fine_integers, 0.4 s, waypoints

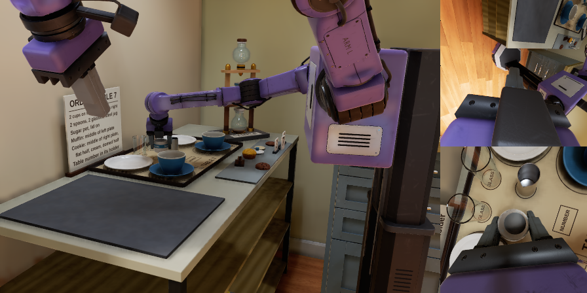R 653 -434 59, 11 -49 -86, -98 -22 0, 56. L 458 481 368, -7 -53 -85, -22 -82 53, 0. Base. Camera 201 1000 464, 15 -95 -26, -99 -16 2
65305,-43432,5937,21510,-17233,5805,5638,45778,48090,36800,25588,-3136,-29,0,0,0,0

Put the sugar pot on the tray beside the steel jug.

65264,-43537,3029,21510,-17229,5805,6938,45761,48081,36811,25587,-3137,-24,31,0,-1,1
